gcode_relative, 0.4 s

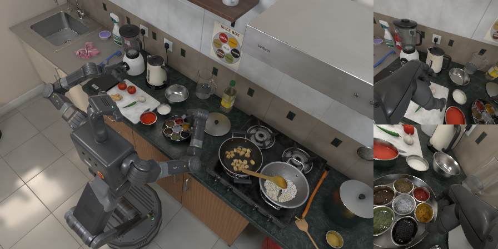R 572 -88 83, -11 7 -99, 57 82 0, 41, tips 15 8 125, 15 85 126, 6 43 74, -10 40 66, -21 38 58. L 412 306 345, 40 -58 -71, -82 -57 0, 41, tips 15 -8 124, 15 -85 126, 6 -44 74, -10 -40 66, -22 -39 60. Base. Camera -308 -710 1499, 48 35 -80, 64 -77 5

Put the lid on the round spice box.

T1 G91 G1 X16.5 Y-27.0 Z4.5 A3.4 B4.3 C-14.4 S41.7
T1 M100 (little) -0.3 1.0 1.1
T2 G91 G1 X-0.1 Y-0.4 Z0.1
